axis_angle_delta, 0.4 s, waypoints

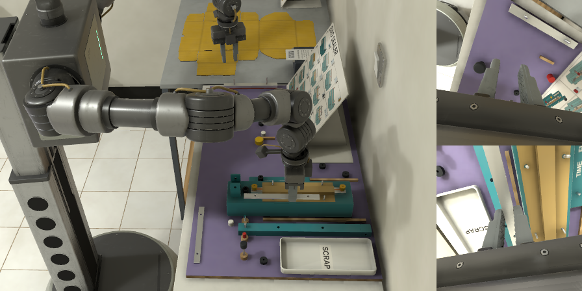R 627 -281 934, -1 1 -100, 13 99 0, 15. L 511 340 985, 0 0 -100, 99 11 0, 28. Base. Camera 428 -1270 1973, 1 76 -65, 100 -6 -6

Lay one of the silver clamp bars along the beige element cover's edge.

right position: 5.1 1.0 0.0; rotation: -0.16 -0.87 0.46 0.4; gripper: 0.0
left position: 0.0 0.0 0.0
base: 0.0 0.0 0.0
